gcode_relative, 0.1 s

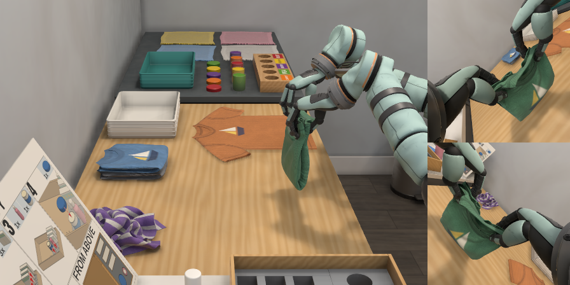R 615 -53 195, 14 17 -98, 96 22 18, 3, tips 15 33 104, 18 48 105, 3 48 105. L 614 52 195, 14 -18 -97, -96 22 -18, 2, tips 14 -34 103, 18 -49 105, 3 -49 105. Base. Camera 806 1183 662, 0 -92 -40, -100 0 0

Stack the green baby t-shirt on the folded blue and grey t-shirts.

T1 G91 G1 X1.1 Y-0.6 Z-0.7 A0.0 B0.0 C0.0 S0.0
T2 G91 G1 X1.1 Y-0.7 Z-0.7 A0.0 B0.0 C0.0 S0.0
M100 (base) 15.3 -10.9 0.0
